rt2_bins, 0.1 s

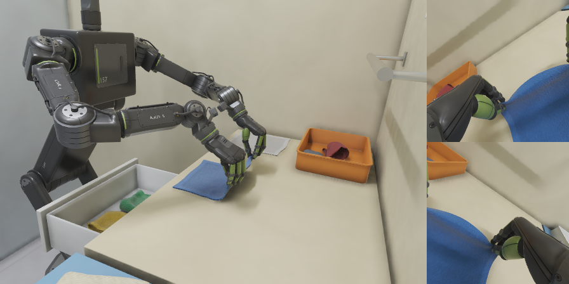R 616 -106 894, 10 11 -99, 100 -1 10, 0, tips 14 38 125, 24 53 126, 3 53 126, -12 47 122, -28 49 110. L 615 100 896, 9 -12 -99, -100 0 -10, 0, tips 17 -36 125, 23 -52 126, 4 -51 126, -12 -47 122, -28 -49 109. Base. Camera 859 -877 1293, -35 87 -34, 92 39 5

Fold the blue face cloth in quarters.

0 120 128 132 128 120 128 255 128 128 128 128 128 128 128 128 128 128 128 128 128 128 128 119 128 133 128 120 128 255 128 128 128 128 128 128 128 128 128 128 128 128 128 128 128 128 128 128
